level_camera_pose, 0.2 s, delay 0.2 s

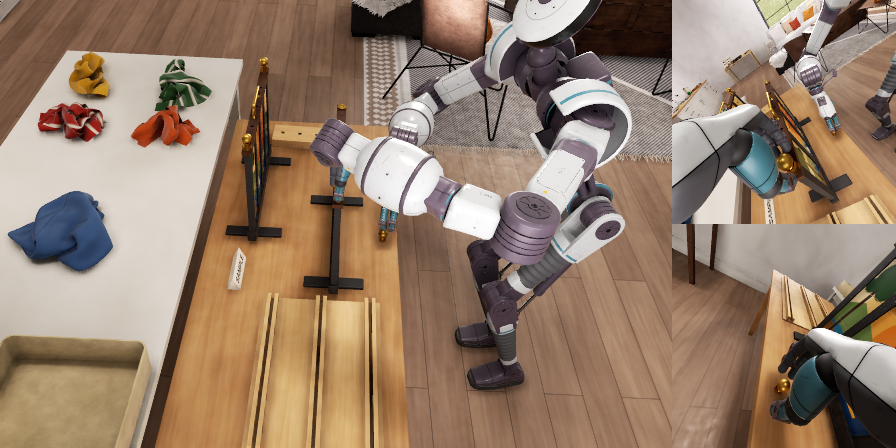R 233 1379 1540, 1 100 1, -36 1 -93, 50, tips 21 23 154, 34 93 154, 9 93 155. L 49 1054 1293, 0 100 0, 0 0 -100, 37, tips 22 -29 153, 33 -86 155, 9 -86 154. Base. Camera 1453, 3 67 74, 100 -4 0
R558845635501600501464501407050t500500500i500500500m500500500 L512763573500600500500500400037t500500500i500500500m500500500 B500500500

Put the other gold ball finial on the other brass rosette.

R557846634501600501464501407050t500499499i500499500m500501499 L512764573500600500500500400037
